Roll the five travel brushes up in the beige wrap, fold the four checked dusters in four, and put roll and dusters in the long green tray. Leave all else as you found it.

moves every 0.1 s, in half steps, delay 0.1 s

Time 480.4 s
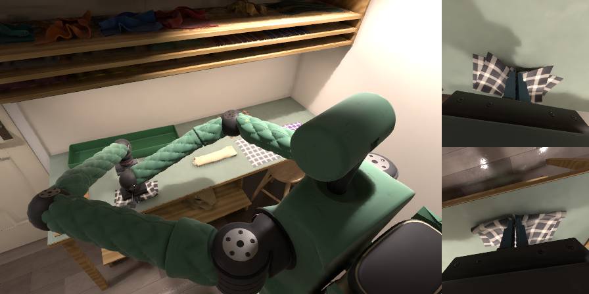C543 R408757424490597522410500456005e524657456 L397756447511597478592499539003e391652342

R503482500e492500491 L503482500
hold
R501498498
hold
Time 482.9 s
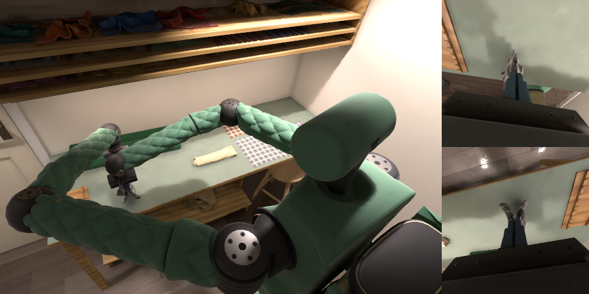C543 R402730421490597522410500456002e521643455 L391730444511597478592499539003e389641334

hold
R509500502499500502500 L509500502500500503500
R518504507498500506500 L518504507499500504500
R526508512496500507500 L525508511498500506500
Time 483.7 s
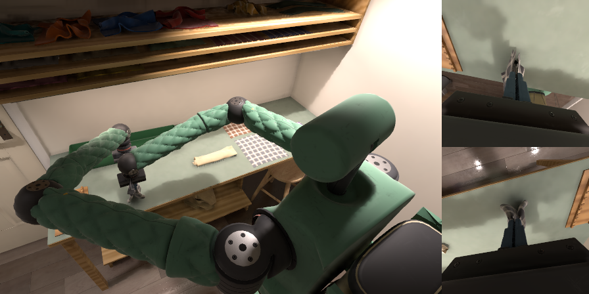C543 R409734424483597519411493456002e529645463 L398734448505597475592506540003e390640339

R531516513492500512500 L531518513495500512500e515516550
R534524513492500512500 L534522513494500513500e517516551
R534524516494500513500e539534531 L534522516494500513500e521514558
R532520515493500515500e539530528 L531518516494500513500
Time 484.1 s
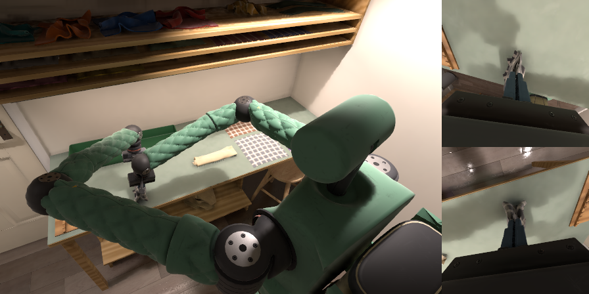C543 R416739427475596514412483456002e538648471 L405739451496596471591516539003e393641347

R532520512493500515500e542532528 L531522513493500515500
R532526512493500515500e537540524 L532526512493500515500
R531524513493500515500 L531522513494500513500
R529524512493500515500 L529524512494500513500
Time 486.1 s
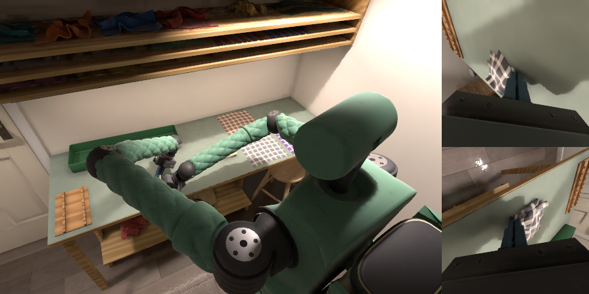C543 R435759437436576495429438465002e580678489 L424759461457577452573560531003e413649384

hold
hold
L503498500
hold
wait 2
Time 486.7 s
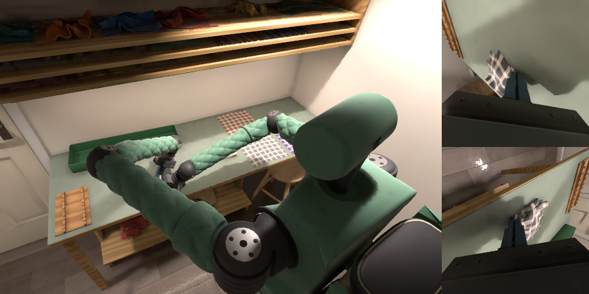C543 R435759437436576495429438465002e580678489 L425759461457577452573560531003e413650385

R506498500500500500514 L503494500500500500505
R506498500500500500511 L504494501500500500510
R506496500 L506494502
R507492501501500498500 L507490501
R513482506503500497500e495474506 L513482503503500497500
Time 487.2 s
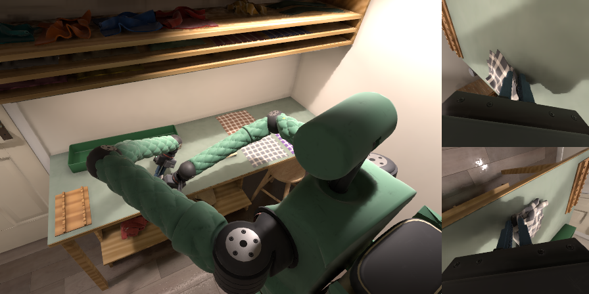C543 R436759437435576495429438465013e581678489 L425759461457577452574560531013e413650385

R522474508504500493505 L522474508502500494505
R526466509504500493500 L526468512504500493500
R526468509504500493500 L526468512504500493500
R518478507 L518478507
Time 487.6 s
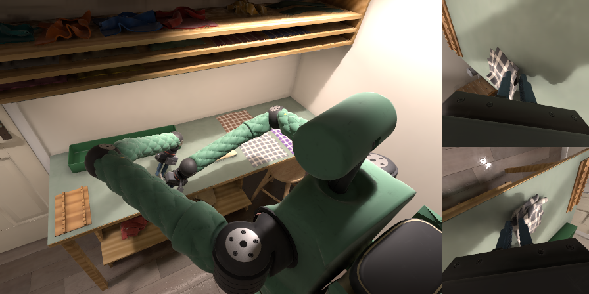C543 R440755439439579497427442464018e582672491 L429754463460579454576557532018e413648384

L507492501501500498500
hold
hold
L503496500
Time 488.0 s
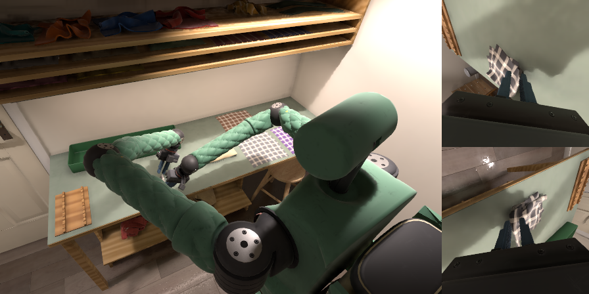C543 R441752440440580498426444464018e583669492 L430752464462581455577555533018e412647384

hold
hold
hold
R522492508505490494500 L509492505507494498500
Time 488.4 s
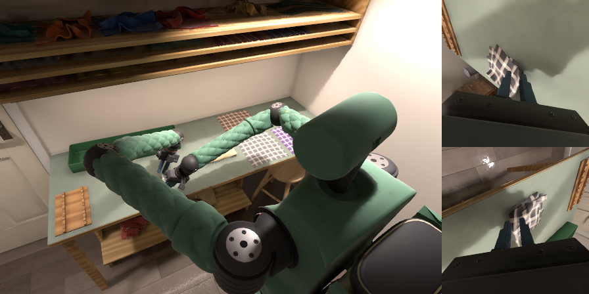C543 R441752440440580498426444464018e583669492 L431752464462581455577555533018e412647384

R541486520510480488504e502438513 L515486510515486497504
R555480528512478486500e508424515 L518482513517484499500
R561478531511476484506 L520480514515484497506
R567476536511476484500 L521478515517482496500
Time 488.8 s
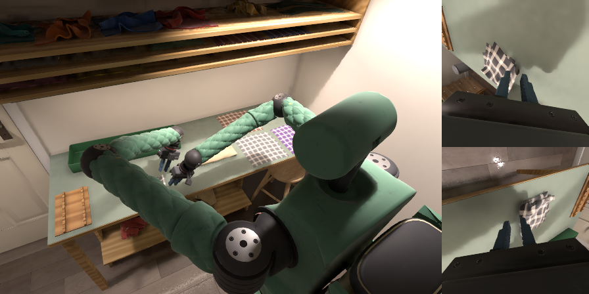C543 R450750445448585496427453450024e585658495 L433750467467586460574550545024e411646382

R568476540510476485500 L523478517518482497500e500504500
R568478537510478485500e532442512 L524478518518484497500e503498505
R568476537511478484504 L523476517517484496504e500506500
R564474536513476485500 L521478515517484496500e500510500
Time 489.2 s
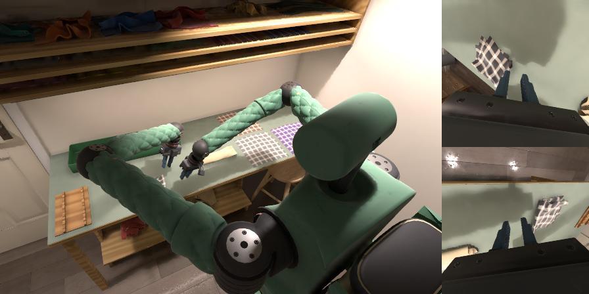C543 R465745453458591495433466434028e593643498 L438745471475591468569540560028e409644380

R561480534513476485500 L520482514517484499500
R550482527510478485500 L515482513517484499500
R543486524510478485500 L515486510517484496500
R528490513506486490500 L510490506510490498500
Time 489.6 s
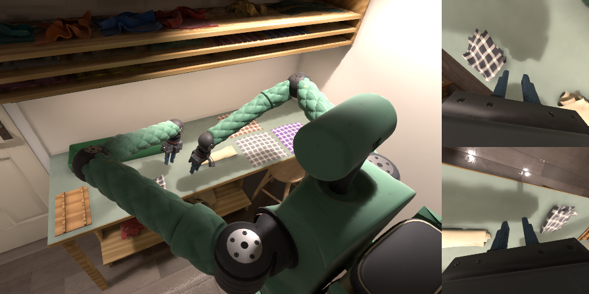C543 R477741460469595497443479421028e600632499 L442742474480595477561530573028e407644377

hold
L500498500
hold
hold
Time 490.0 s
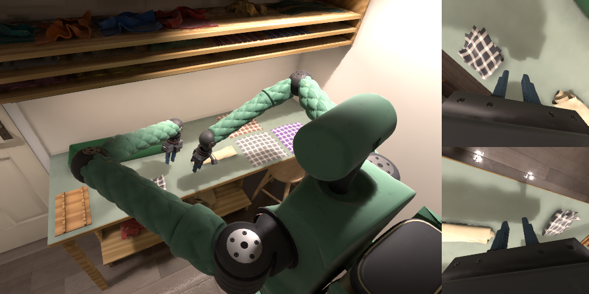C543 R479741462472596498446482418028e601630499 L442741475481596479559528576028e406644376

hold
L501496496
hold
hold
hold
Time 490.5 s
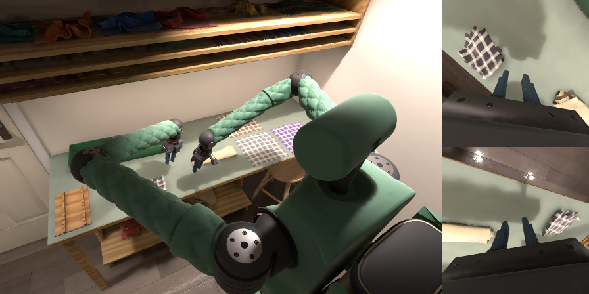C543 R479741462472596498445482418028e601630499 L442741474481596479559528576028e406644375

R501496498
L501496498
Re491508498 Le506514508
Re494512498 L501494498e506520508
R503496497e498520499 Le505524507
Re500524500 Le502526507
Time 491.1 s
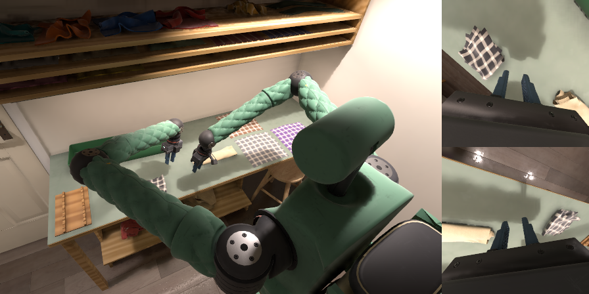C543 R479741461472596498445482418028e601630499 L442741474481596479559528576028e406645375

Re500524500 Le502526507
R501496498e498526499 Le503524508
Re501528498 Le505526507
Re503528497 L503496500e505530507
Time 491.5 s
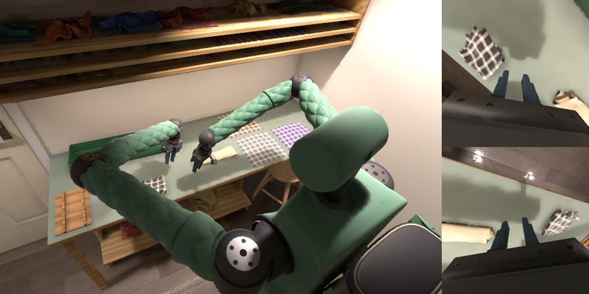C543 R479740461472596498445482418028e602633499 L442741474481596479559528576028e405648374

Re504530498 Le505532507
Re504532498 Le503530505
Re503532500 Le503530505
Re501526498 Le505528507
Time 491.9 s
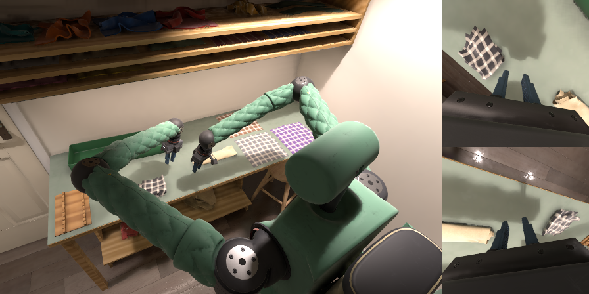C543 R479740461472596498445482418028e604637498 L442741474481596479559528576028e405653373

R501500498e498526499 Le505526507
Re498526499 L503500497e506524508
Le507516511
hold
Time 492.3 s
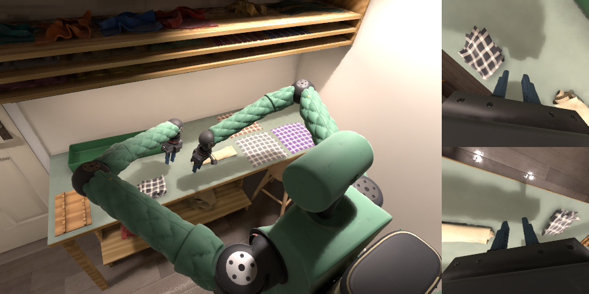C543 R479740461472596498445482418028e606640498 L442741474481596479559528576028e405656372

hold
hold
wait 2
B501500499
B503500494
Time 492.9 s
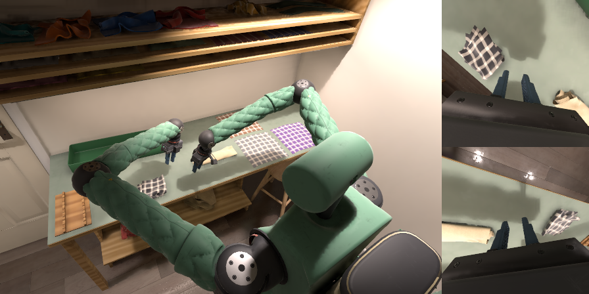C543 R479740461472596498445482418028e606640498 L442741474481596479559528576028e405657372

B506501487
B510502480
B514502473
B517502466
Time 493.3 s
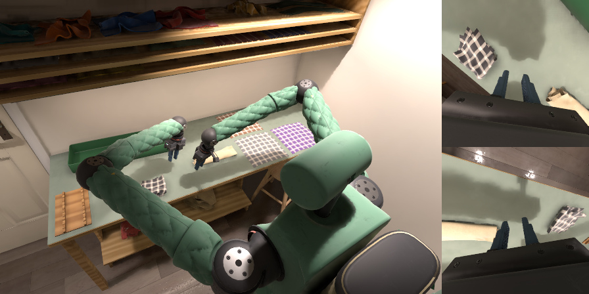C543 R482740467472596499442482420028e611640499 L446741481480596480562528573028e405657381

B520503460
R504496498 B523503455
L503496500 B525503452
B525503450
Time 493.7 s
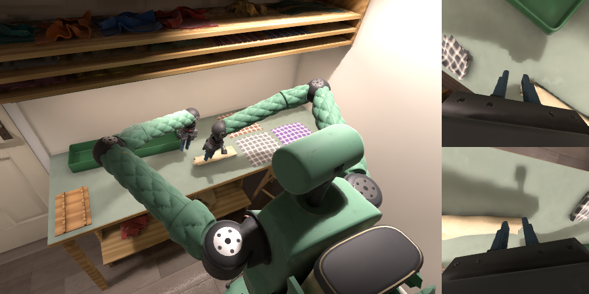C543 R495740485472596502433482428028e627640501 L461741503478596482570528565028e408657409

B526503447
B527503447
B526503450
B525503451
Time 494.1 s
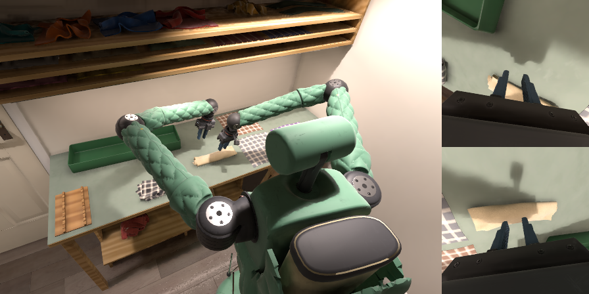C543 R513740503473596506424482438028e648640501 L482741526476596485579528555028e418657444

B522503456
B520503460
B517502466
L500496497501500498500 B514502472
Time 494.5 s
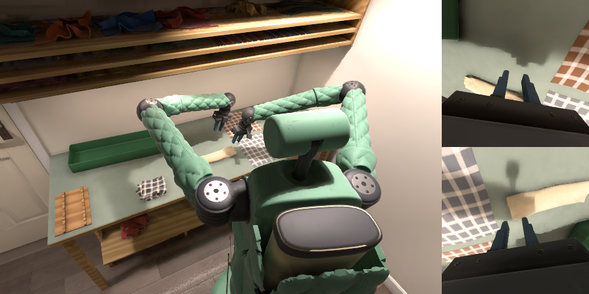C543 R536741521474596510415482450028e666640498 L509741549474596489586528542028e430657474

B511502479
B507501486
hold
hold
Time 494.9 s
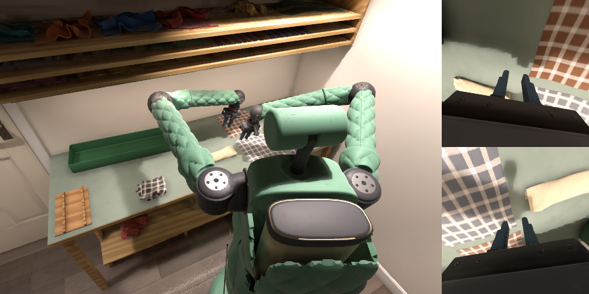C543 R547741528475596512412482456028e675640496 L521741557474596491589528536028e437657487

hold
hold
hold
R519500503501488496503 L505498494503486497503
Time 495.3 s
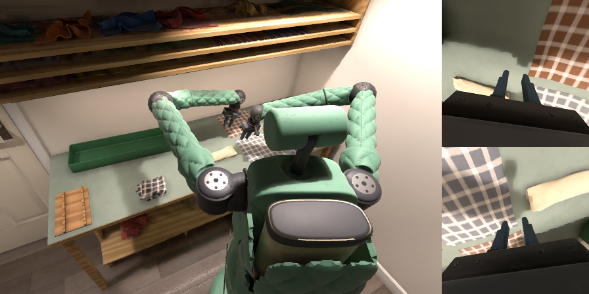C543 R547740528475596512412482456028e675640496 L521741557474596492589527536028e438657487

R536500504499474492500 L509498487507472492500
R546500505499470489500 L510498485508470494500
R551500505499472489500e518510494 L510498485508470494500
R559502508499472489500e523504491 L511498484508468491500
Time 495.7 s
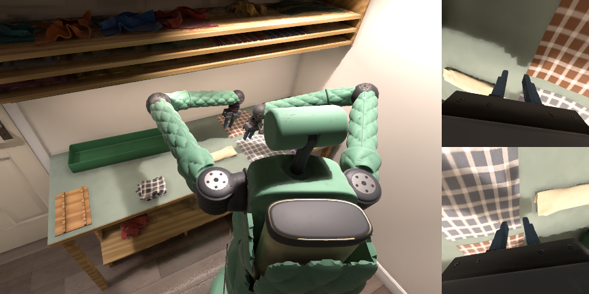C543 R553741529479597508419487443031e679641494 L523741555479597491583523551031e435658486

R560502510499470489500 L511498484508468491500
R562502511499470489500 L513500482507468492500
R561502512501472490500 L514500480507470492500e493512496
R563504512502470489500 L514500480508468491500e491512495
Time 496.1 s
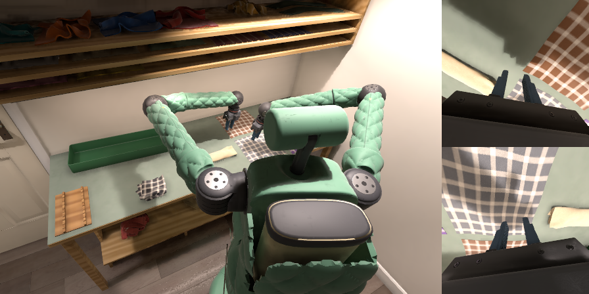C543 R566742531485599503433492427031e685640491 L525742552487599493569514571031e431660484

R559504511500470487503 L513498479508468491503e490514494
R550506509499472489500 L514500478507470492500e494516495
R545502509499472489500e504512498 L515498479507470492500e494512498
R540504508499470489500e497504503 L514500478507468492500e493516496
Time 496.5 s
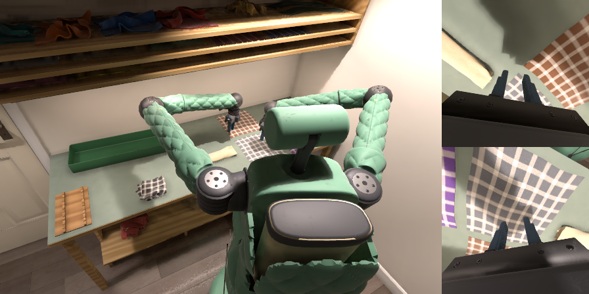C543 R579743534493600501451497413034e691640488 L528742548495600496551506586035e427661481

R531500510501470490500 L515498476507468492500e495510496
R525508508501470493500e495514506 L522508471504468495500
R519508508500468497500e498514506 L529506472501468498500e514516515
R516508509500466500500e500512506 L540504471500466500500e527518518
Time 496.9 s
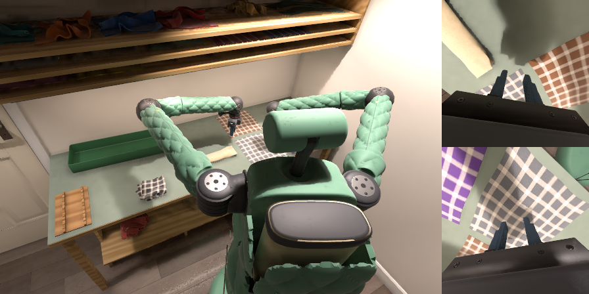C543 R586745536500600500471500404034e692641487 L531744543500600500529500596034e425662479

R517520504500466500500 L549518468499466502500e534522524
R513512506502466501500e499520504 L556514472500466500500
R512514505500468500500e495520509 L559516469500468500500
R510512506501468498500e495520509 L561516468500468500500e546524529
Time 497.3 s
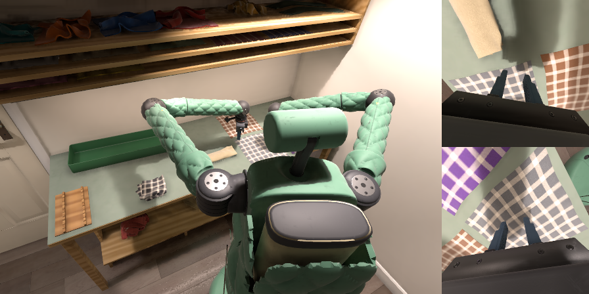C543 R589749538500600500498500400034e694643487 L542747536500600500502500600034e430663483

R509518505500468500500e496528507 L561522468500468500500
R508512507500468500500e493522508 L557518473501468498500
R507512504500466500500e493518508 L556516474501466498500
R506512502500466500500 L546514477500466500500
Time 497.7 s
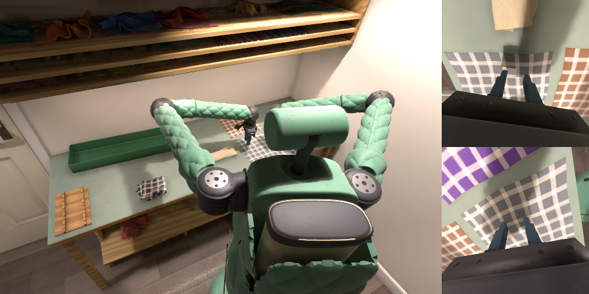C543 R591752540500600500523500403034e695646487 L555751530500600500478500597034e439667489

R504508501502470501500 L537510482500470500500
R503504500502482501500 L520504488500482500500
R500498500501494498500 L504498495500494500500
hold
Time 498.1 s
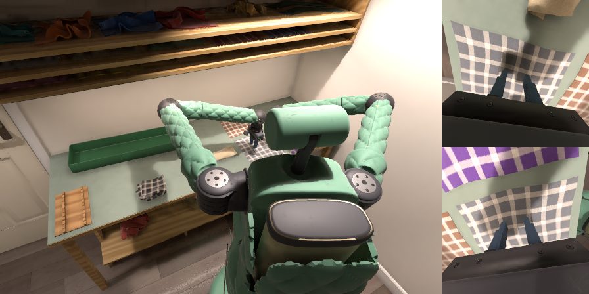C543 R593755541499600500542500409034e696648487 L563754526499600500458500591034e446669492

R497496497
R500496497500500500500
hold
L500498500
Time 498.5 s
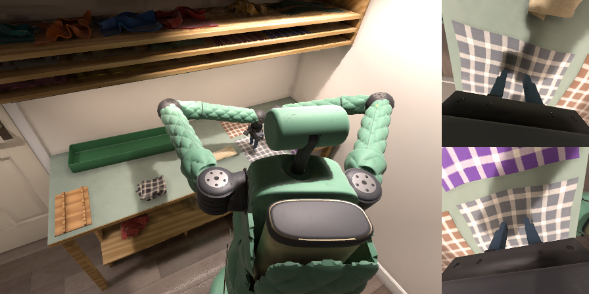C543 R593754541500600500543500410034e696647487 L563754526500600500457500590034e445669492

hold
hold
hold
R497508497 L500508497
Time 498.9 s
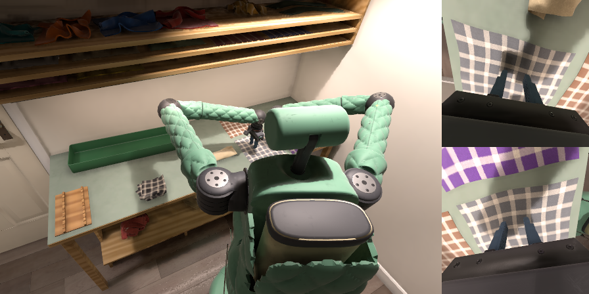C543 R593754541500600500543500410034e696647487 L563754527500600500457500591034e446669492

R497518497 L500520497
R500524497 L500526497
R500526497e485520511 L500526497
R498524496 L498524496
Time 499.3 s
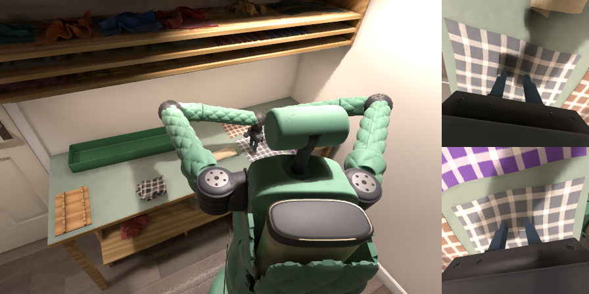C543 R593759540500600500543500410034e695650488 L563759526500600500457500590034e446671492

R498518496 L498520496
L498510496
R500502497 L500502497
hold
